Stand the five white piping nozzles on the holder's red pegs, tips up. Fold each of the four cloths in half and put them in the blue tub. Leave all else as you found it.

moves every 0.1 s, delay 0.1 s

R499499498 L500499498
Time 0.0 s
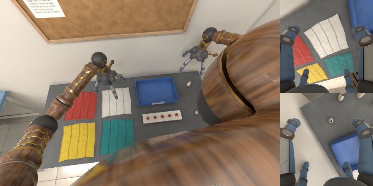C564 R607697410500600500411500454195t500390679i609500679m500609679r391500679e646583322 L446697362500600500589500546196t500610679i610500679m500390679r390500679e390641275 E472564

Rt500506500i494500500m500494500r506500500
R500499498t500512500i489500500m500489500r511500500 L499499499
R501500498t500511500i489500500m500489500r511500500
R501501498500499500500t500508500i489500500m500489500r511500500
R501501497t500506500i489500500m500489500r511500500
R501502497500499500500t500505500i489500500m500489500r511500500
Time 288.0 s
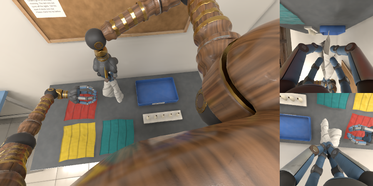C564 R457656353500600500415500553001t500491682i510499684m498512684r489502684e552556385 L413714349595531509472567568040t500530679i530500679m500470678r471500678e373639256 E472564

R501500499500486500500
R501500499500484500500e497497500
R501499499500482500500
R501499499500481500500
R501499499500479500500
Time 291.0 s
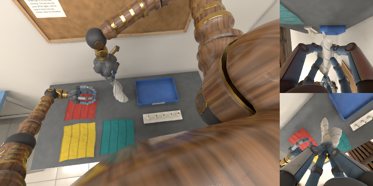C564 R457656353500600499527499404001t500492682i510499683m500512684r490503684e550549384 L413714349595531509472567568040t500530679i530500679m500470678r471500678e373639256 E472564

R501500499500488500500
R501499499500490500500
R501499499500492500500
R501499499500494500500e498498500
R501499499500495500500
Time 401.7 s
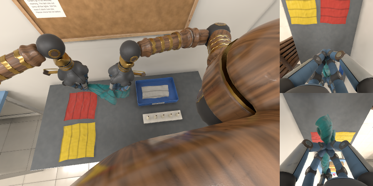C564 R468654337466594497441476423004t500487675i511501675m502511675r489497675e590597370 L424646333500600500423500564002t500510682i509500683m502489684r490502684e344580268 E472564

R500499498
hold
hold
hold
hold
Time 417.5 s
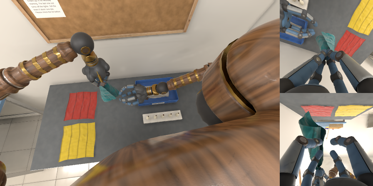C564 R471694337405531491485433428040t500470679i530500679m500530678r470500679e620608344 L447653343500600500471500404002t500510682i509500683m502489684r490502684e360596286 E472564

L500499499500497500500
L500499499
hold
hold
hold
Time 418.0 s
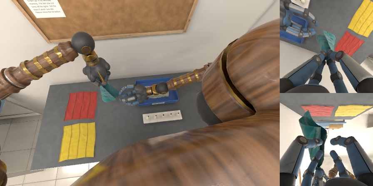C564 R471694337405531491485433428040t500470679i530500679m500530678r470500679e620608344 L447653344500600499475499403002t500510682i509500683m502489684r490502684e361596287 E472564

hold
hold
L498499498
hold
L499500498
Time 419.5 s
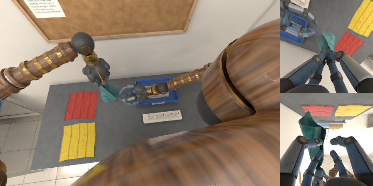C564 R471694337405531491485433428040t500470679i530500679m500530678r470500679e620608344 L447653344500600499474499403002t500510682i509500683m502489684r490502684e361597287 E472564

hold
hold
hold
hold
hold
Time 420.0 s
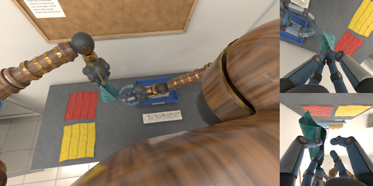C564 R471694337405531491485433428040t500470679i530500679m500530678r470500679e620608344 L447653344500600499474499403002t500510682i509500683m502489684r490502684e361597287 E472564

hold
hold
hold
hold
hold
hold
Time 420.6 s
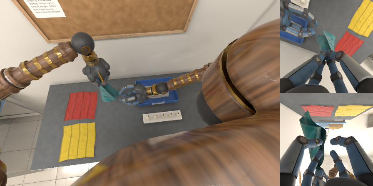C564 R471694337405531491485433428040t500470679i530500679m500530678r470500679e620608344 L447653344500600499474499403002t500510682i509500683m502489684r490502684e361597287 E472564

hold
R497499498i498500499r502500499
R495500498t500505498i492500497m500494498r507500497
R490501498t500502500i498500500m500499500r501500500
R487503498t500503499i495500498m500495498r505500498
R484503497t500507497i489500495m500489495r511500495
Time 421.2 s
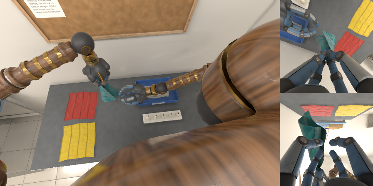C564 R469694337405531491485433428034t500473678i526500678m500527678r474500677e619610344 L447653344500600499474499403002t500510682i509500683m502489684r490502684e361597287 E472564

R483503497t500499501i502500501m500501501r498500501
R483503497
R483503497
R484503497
R486503497
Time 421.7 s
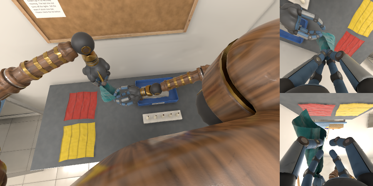C564 R460696336405531491485433428035t500473679i527500679m500527678r473500678e613617344 L447653344500600499474499403002t500510682i509500683m502489684r490502684e361597287 E472564

R489502498i501500500
R493501498
R497500498
hold
hold
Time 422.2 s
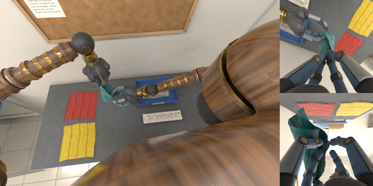C564 R455698336405531491485433428036t500472679i528500679m500528678r472500679e611621343 L447653344500600499474499403002t500510682i509500683m502489684r490502684e361597287 E472564

hold
hold
hold
hold
hold
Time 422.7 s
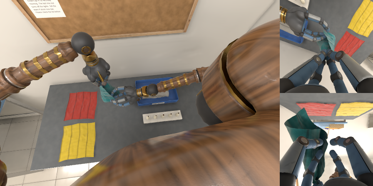C564 R455698336405531491485433428036t500472679i528500679m500528678r472500679e611621343 L447653344500600499474499403002t500510682i509500683m502489684r490502684e361597287 E472564

hold
hold
hold
hold
hold
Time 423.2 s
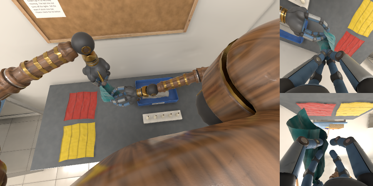C564 R455698336405531491485433428036t500472679i528500679m500528678r472500679e611621343 L447653344500600499474499403002t500510682i509500683m502489684r490502684e361597287 E472564

hold
hold
hold
hold
hold
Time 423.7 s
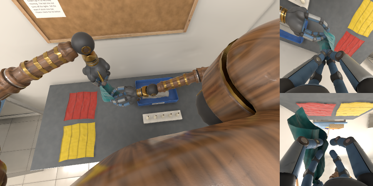C564 R455698336405531491485433428036t500472679i528500679m500528678r472500679e611621343 L447653344500600499474499403002t500510682i509500683m502489684r490502684e361597287 E472564

hold
hold
hold
hold
hold
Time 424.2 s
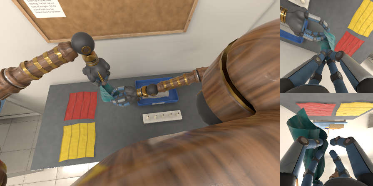C564 R455698336405531491485433428036t500472679i528500679m500528678r472500679e611621343 L447653344500600499474499403002t500510682i509500683m502489684r490502684e361597287 E472564

hold
hold
hold
Rt500503500i497500500m500498500r502500500
Rt500505500i495500500m500496500r504500500
Rt500505500i495500500r505500500
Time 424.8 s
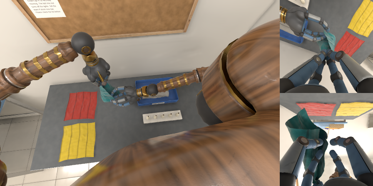C564 R455698336405531491485433428035t500473679i528500679m500528679r472500679e611621343 L447653344500600499474499403002t500510682i509500683m502489684r490502684e361597287 E472564

Rt500505500i495500500m500496500r505500500
Rt500505500i495500500m500496500r505500500
Rt500505500i495500500m500496500r505500500
Rt500505500i494500500m500495500r505500500
Rt500505500i494500500m500495500r505500500
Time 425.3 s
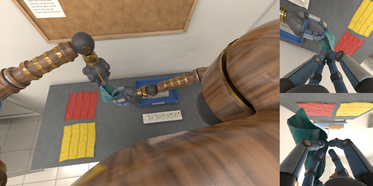C564 R455698336405531491485433428021t500481679i520500679m500522679r479500679e611621343 L447653344500600499474499403002t500510682i509500683m502489684r490502683e361597287 E472564

Rt500505500i494500500m500495500r505500500
Rt500506500i494500500m500495500r505500500
Rt500506500i494500500m500495500r506500500
Rt500506499i493500499m500495500r506500500
Rt500508499i491499499m500494500r506500500
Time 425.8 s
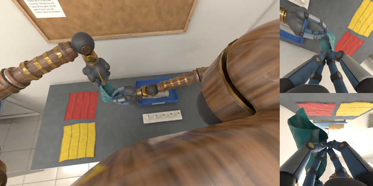C564 R455698336405531491485433428008t500488680i514501681m500515679r486500680e611621343 L447653344500600499474499403002t500510682i509500683m502489684r490502684e361597287 E472564

Rt500509499i496498497m499493499r508500499
Rt500510499i496498497m499492499r510500500
Rt500508498m499489500r511500498
Rt500505496m499488498
Rt500511494i489497494m499486493r515500493
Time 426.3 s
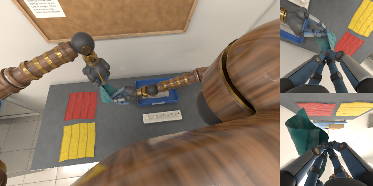C564 R455698336405531491485433428003t500490684i515503682m501514684r488500685e611621343 L447653344500600499474499403002t500510682i509500683m502489684r490502684e361597287 E472564

Rt500521490i477498487m497476483r526501486
Rt500529485i468499479m497466474r536501477
Rt500531482i465498476m496463471r540500474
Rm496462472
hold
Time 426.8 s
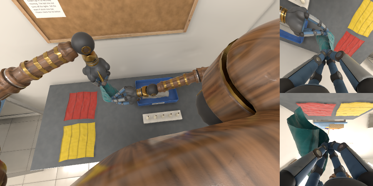C564 R455698336405531491485433428001t500493682i513504681m504514683r491502683e611621343 L447653344500600499474499403002t500510682i509500683m502489684r490502684e361597287 E472564

hold
hold
hold
hold
hold
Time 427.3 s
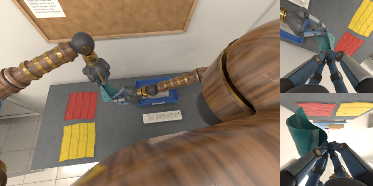C564 R455698336405531491485433428001t500493682i513504680m504514683r491502683e611621343 L447653344500600499474499403002t500510682i509500683m502489684r490502684e361597287 E472564

hold
hold
L499499498500501500500
R500499499 L499499498500502500500
R502499499500500499500 L499499498500503500500e498496500
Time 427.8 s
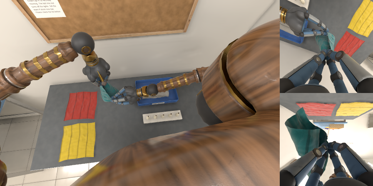C564 R455698336405531491485433428001t500493682i513504680m504514683r491502683e611621343 L447653344500600499474499403002t500510682i509500683m502489684r490502684e361596287 E472564

R503498499500500498500 L499499498500505500500e498496500
R504498499500500498500 L499500498500507500500e498496500
R505498500500500498500 L498500498500508500500
R506497500501500497500 L498500499501510500500
R507496500501500496500 L498500499501512500500
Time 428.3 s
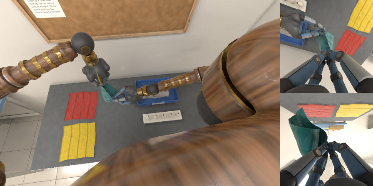C564 R457697336406533491483433428001t500493682i513504680m504514683r491502683e612619344 L446653343500600499464499407002t500510682i509500683m502489684r490502684e360595287 E472564

R508495501501500495500 L497500498500513500500
R509495501500500495500 L497500498500514500500
R510495501500500495500 L497501498500514499500
R510494502501500494500 L498501499500514499500
R509494502501500493500 L498501499500515500500
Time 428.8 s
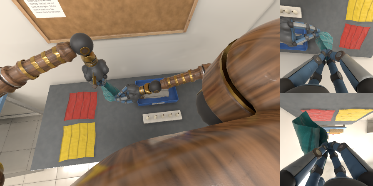C564 R462695337409542492477435427001t500493682i513504680m504514683r491502683e616614344 L445654344500600500442500419002t500510682i509500683m502489684r490502684e359593286 E472564

R509494502501500493500 L498501499500515500500e498491502
R510494502501499493500 L497501499500514500500
R510493502501499493500 L497501499501514500500
R510493502501500493500 L498501499501515500500
R510493502501500492500 L498502499500515500500
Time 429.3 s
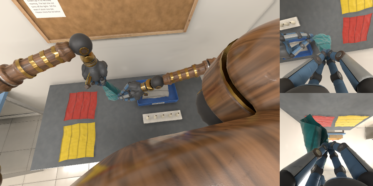C564 R468693339416553492469440426001t500493682i513504680m504514683r491502683e620607346 L444655344500600500422500438002t500510682i509500683m502489684r490502683e358590286 E472564

R511492502501500491500 L499502499500514500500
R511491503501500490500 L499502499500514500500
R512491503501500490500 L498502499500515500500
R512490503501500489500 L498503499500515500500
R512490503501500489500 L498503499501514500500
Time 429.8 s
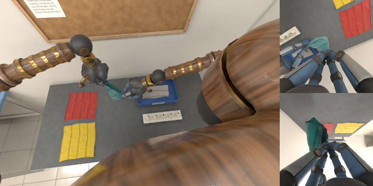C564 R475689342426567493460447425001t500493682i513504680m504514683r491502683e621598349 L444656344500600499407500462002t500510682i509500683m502489684r490502683e357588286 E472564

R511490503501500489500 L498503499501514500500
R511490503501500488500 L499503499500515500500e500495502
R511489504501500488500 L499503500500515500500
R510489504501500488500 L499504500500515500500
R509489504501500488500e483475520 L498504499500514500500
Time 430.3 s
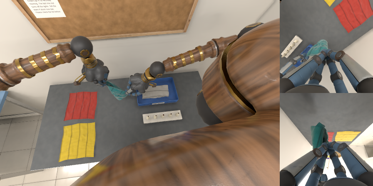C564 R482684344442581495449458425001t500493682i513504680m504514683r491502683e618586357 L443659345500600500401500489002t500510682i509500683m502489684r490502683e357587286 E472564

R508489503501499488500 L498503499501514500500
R507489502501499489500 L499503499501515500500
R507489503501500489500 L499503499500515500500
R507488503501500488500 L499504499500514500500
R506487503501500488500 L499504500500514500500e500495502
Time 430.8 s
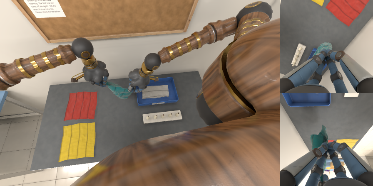C564 R488679347460592496442472424001t500493682i513504680m504514683r491502683e609572366 L443661345500600500402500518002t500510682i509500683m502489684r490502683e357585287 E472564

R506488503501500488500 L499504500500515500500
R506488503502500488500 L499504500500515500500
R506487502502500488500 L500504499500514500500
R505487502501500489500 L500504499501513499500
R504488502501500490500 L500503499501512499500
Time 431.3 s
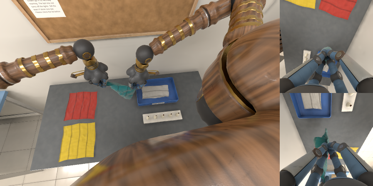C564 R492672349481598499437487423001t500493682i513504680m504514683r491502683e596558374 L443664346500600499410500544002t500510682i509500683m502489684r490502683e358584288 E472564

R503490502501500491500 L499503499500510500500
R503492501500500492500 L499502499500509501500
R502493501500500494500 L500502499500507500500
R501494500501500495500 L500501499500506500500
R502496500501500496500 L499501498500504500500
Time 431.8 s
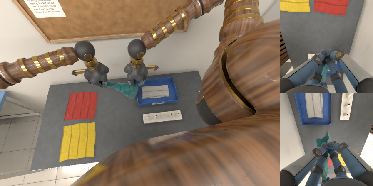C564 R494667351496600499436497423001t500493682i513504680m504514683r491502683e586549378 L443666347500600499420500560002t500510682i509500683m502489684r490502683e358584288 E472564

R501497499 L499500498501503500500
R500498499500500499500
hold
hold
hold
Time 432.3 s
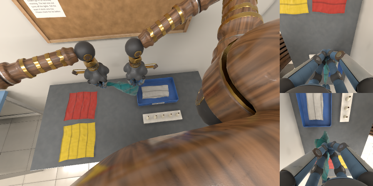C564 R495666352500600500436500423001t500493682i513504680m504514683r491502683e583548378 L443666346500600500423500564002t500510682i509500683m502489684r490502683e358584288 E472564

hold
hold
hold
hold
hold
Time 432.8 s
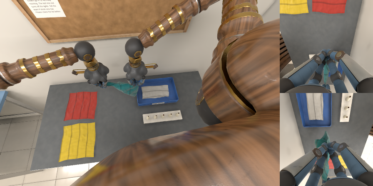C564 R495666352500600500436500423001t500493682i513504680m504514683r491502683e583548378 L443666346500600500423500564002t500510682i509500683m502489684r490502683e358584288 E472564

hold
hold
hold
hold
hold
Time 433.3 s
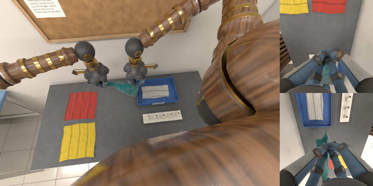C564 R495666352500600500436500423001t500493682i513504680m504514683r491502683e583548378 L443666346500600500423500564002t500510682i509500683m502489684r490502683e358584288 E472564

hold
hold
hold
hold
hold
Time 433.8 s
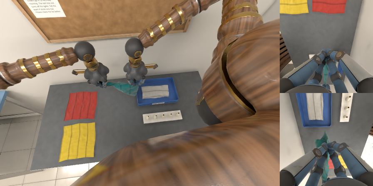C564 R495666352500600500436500423001t500493682i513504680m504514683r491502683e583548378 L443666346500600500423500564002t500510682i509500683m502489684r490502683e358584288 E472564

hold
hold
hold
R498498498 L497500498
R495496497 L495501498500500499500t500483488i472500483m498531482r530498483
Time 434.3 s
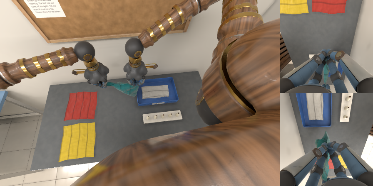C564 R495666352500600500436500423001t500493682i513504680m504514683r491502683e583548378 L443666346500600500423500564002t500510682i509500683m502489684r490502683e358584288 E472564

R490494497 L491502497500499497500t500503497i499500496m498504495r506498493e492500490
R486492496 L487503497501499496500t500517497i518500495m498485494r484498497e489502485
R482490495 L483504496501499496500t500517500i523500498m498479497r479498495
R478489494500499500500 L481505495501499495500t500516500i522499497m498473498r472498497
R476487494e475494505 L479506495502499493500t500506500i511500500m499488499r485499498
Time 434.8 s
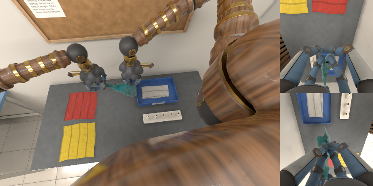C564 R488663350500600500436500423001t500493682i513504680m504514683r491502683e578547380 L437668346506600501422504563031t500526680i524500679m500475680r477500679e353585281 E472564

R476487494 L478507494502499491500t500502499m500499498r497500500
R475487494 L477508492503499490500m500504499
R477489494 L477509491503498489500i499500500m500503500
R479490494 L478511491503498488500r502500500
R481492494 L478512491503498487500m500501500
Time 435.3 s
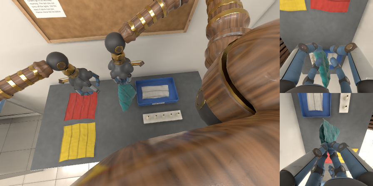C564 R475656348500600500436500423001t500493682i513504680m504514683r491502683e566545382 L426673343524597505422516561041t500529679i530500679m500469679r469500679e344593261 E472564

R483493494 L479512491503498486500
R484493495 L480512492503498486500e497520461
R486494495 L482512492503498486500e501522464
R488494496 L484513492503498486500e505525467
R489495496500500500500 L487513493503497486500
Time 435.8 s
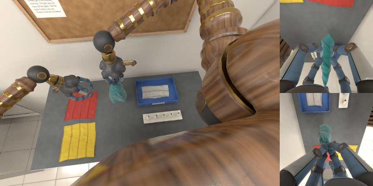C564 R466653346500600500436500423001t500493682i513504680m504514683r491502683e556545384 L415680339548587511427533560040t500529679i530500679m500470679r470500679e341605237 E472564

R491496496e487497500 L490512494503497487500
R493496496e487498499 L493512495503498487500
R494496497 L495511496502498486500
R494496498 L497511496502498486500
R494497498 L498511495503498487500
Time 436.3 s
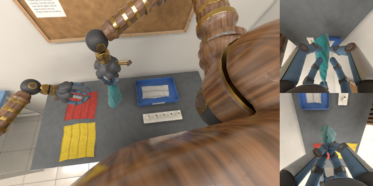C564 R461651344500600500436500423001t500493682i513504680m504514683r491502683e550543384 L411686337569570518435548559040t500530679i530500679m500470679r470500679e347619223 E472564

R495497497 L499512494503498487500
R495497497 L499512494503498487500
R496497498 L500511494503498488500e517520495
R497497498 L501510493502498488500e515517497
R498498498 L502509494502499489500
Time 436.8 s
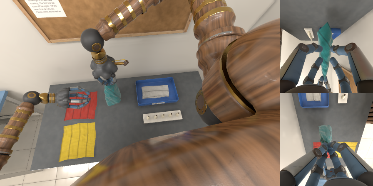C564 R457649344500600500436500423001t500493682i513504680m504514683r491502683e547543384 L410692335583550524446560560040t500530679i530500679m500470679r470500679e357633216 E472564

R499498498 L502508494502499491500
L502506495501499492500
R501499499 L503505496501499493500
L503504497501499494500
L503503497501499496500
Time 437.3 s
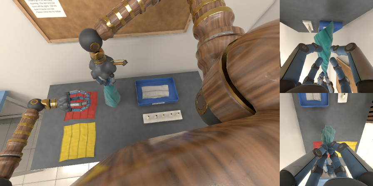C564 R456649343500600500436500423001t500493682i513504680m504514683r491502683e546543384 L411695332590535527456566560040t500530679i530500679m500470679r470500679e364641214 E472564

L502502497501499497500
L501502498
L501500499500500499500
hold
L502499499
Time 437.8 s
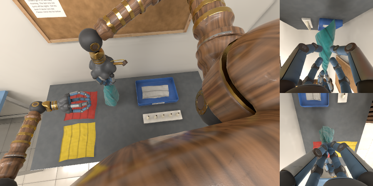C564 R456649343500600500436500423001t500493682i513504680m504514683r491502683e546543384 L411696332591531529458568561040t500530679i530500679m500470679r470500679e367643213 E472564

hold
R501499499
hold
R502499500 L502499500
L503499500
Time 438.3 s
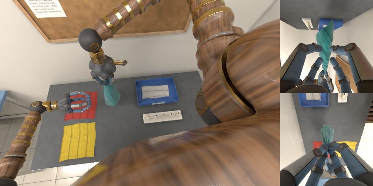C564 R456649343500600500436500423001t500493682i513504680m504514683r491502683e545543384 L411696331591531529458568561040t500530679i530500679m500470679r470500679e367643213 E472564

L503499500
hold
hold
hold
hold
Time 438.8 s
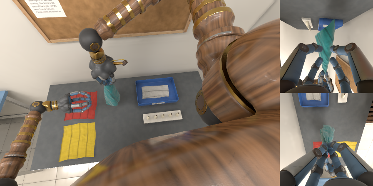C564 R456649343500600500436500423001t500493682i513504680m504514683r491502683e546543384 L412696332591531529458568561040t500530679i530500679m500470679r470500679e368643213 E472564

hold
hold
hold
hold
hold
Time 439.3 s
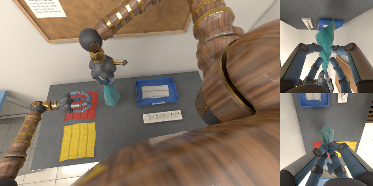C564 R456649343500600500436500423001t500493682i513504680m504514683r491502683e546543384 L412696332591531529458568561040t500530679i530500679m500470679r470500679e368643213 E472564

hold
hold
hold
hold
hold
